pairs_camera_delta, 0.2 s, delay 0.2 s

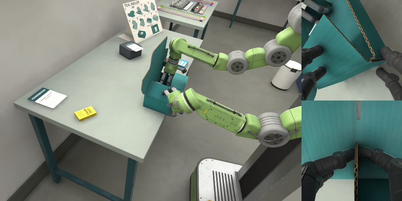R 96 -114 1214, -19 68 71, -39 62 -69, 0, tips 18 1 139, 18 14 144, -18 75 147, -18 -38 146. L 96 7 974, -19 2 98, 36 93 5, 82, tips 19 49 146, 18 -49 146, -18 -49 146, -18 48 147. Base. Camera 1506, 13 -75 -65

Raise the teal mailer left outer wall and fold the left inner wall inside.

R: position x=+3 y=+19 z=+12 rotation rx=+2.8 ry=+2.6 rz=-2.1 thumb thumb_x=+0 thumb_y=+9 thumb_z=-6 index index_x=+0 index_y=-14 index_z=-5 middle middle_x=+0 middle_y=-4 middle_z=+1 ring ring_x=+0 ring_y=-1 ring_z=+0 | L: position x=-1 y=-1 z=+11 rotation rx=-7.8 ry=+3.1 rz=+1.6 grip=-17 thumb thumb_x=-1 thumb_y=-3 thumb_z=+1 index index_x=+0 index_y=+4 index_z=+1 middle middle_x=+0 middle_y=+0 middle_z=+0 ring ring_x=+0 ring_y=+0 ring_z=+0 | base forward=+0 left=+0 turn_left=+0.0
